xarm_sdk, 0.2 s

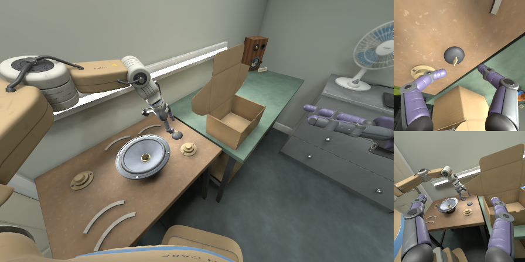R 371 -174 354, 41 91 -7, 84 -41 -36, 126, tips 0 -74 146, 0 74 147. L 555 235 72, 22 -22 -95, 93 33 15, 60, tips 0 45 145, 0 -31 132. Base. Head 12 45. Camera 110 16 523, 68 15 -71, 21 -98 0
right.set_servo_cartesian([371.0, -173.8, 354.2, -101.4, -68.7, -13.8])
right.set_gripper_position(850)
right.move_thumb(0.0, -74.4, 146.1)
right.move_index(0.0, 73.6, 146.7)
left.set_servo_cartesian([554.5, 235.1, 71.7, 171.2, 16.0, 106.8])
left.set_gripper_position(402)
left.move_thumb(0.0, 44.8, 145.0)
left.move_index(0.0, -31.3, 132.3)
base.move(0.0, 0.0, 0.0)
head.move(12.1, 45.3)

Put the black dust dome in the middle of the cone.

right.set_servo_cartesian([370.9, -174.0, 354.1, -101.2, -68.8, -13.9])
left.set_servo_cartesian([560.5, 219.5, 49.8, 177.6, 19.9, 117.9])
left.set_gripper_position(293)
left.move_thumb(0.0, 35.8, 135.3)
left.move_index(0.0, -22.4, 130.5)
